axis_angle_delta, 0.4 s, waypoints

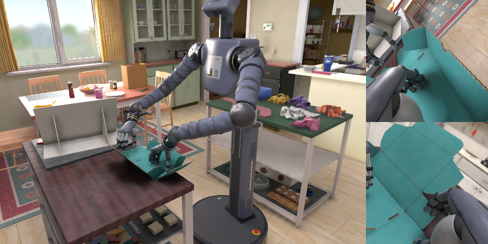R 566 -103 882, 8 28 -96, 78 58 23, 50, tips 15 14 124, 21 80 125, 4 80 126, -13 80 122, -27 82 109. L 471 84 836, 15 0 -99, -14 99 -2, 81, tips 12 3 124, 19 -95 125, 4 -90 125, -12 -92 121, -27 -94 107. Base. Camera 901 1135 1468, -44 -83 -34, -88 47 -2

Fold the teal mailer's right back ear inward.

right position: 5.3 0.4 -1.4; rotation: 0.45 0.28 -0.85 16.3; gripper: 5.1; thumb: 0.0 -0.1 0.0; index: 0.0 0.0 0.0; middle: 0.1 0.0 0.0; ring: 0.0 0.0 0.0
left position: -0.3 0.2 -1.3; rotation: -0.54 0.82 -0.22 0.7; gripper: 6.6; thumb: 0.3 -0.9 0.1; index: 0.1 0.5 0.1; middle: 0.0 0.0 0.0; ring: 0.0 0.0 0.0; little: 0.0 0.0 0.0
base: 0.0 0.0 0.0
